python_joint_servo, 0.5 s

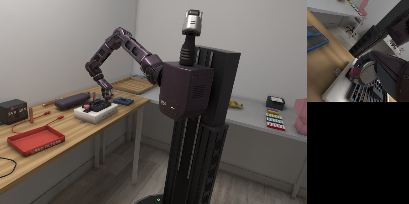R joints -14 122 -54 87 -24 75 3, 162 -518 90, 0 0 -100, -58 81 0, 23, tips 13 22 104, 20 56 105, 5 58 105, -8 34 48, -18 33 44. Torso joints 613. Base. Camera 712 639 543, -58 -74 -34, -80 59 11
arm.servo_j([-0.245, 2.123, -0.950, 1.512, -0.425, 1.313, 0.053])
arm.gripper.move(0.023)
arm.move_thumb(0.013, 0.022, 0.104)
arm.move_index(0.020, 0.056, 0.105)
arm.move_middle(0.005, 0.058, 0.105)
arm.move_ring(-0.008, 0.034, 0.048)
arm.move_little(-0.018, 0.033, 0.044)
torso.move(0.613)
base.move(0.000, 0.000, 0.000)

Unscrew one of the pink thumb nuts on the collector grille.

arm.servo_j([-0.364, 2.321, -0.825, 1.930, -1.076, 0.971, -0.330])
arm.gripper.move(0.008)
arm.move_thumb(0.014, 0.040, 0.098)
arm.move_index(0.019, 0.048, 0.103)
arm.move_middle(0.005, 0.053, 0.103)
arm.move_ring(-0.008, 0.035, 0.048)
base.move(0.000, 0.000, -0.001)
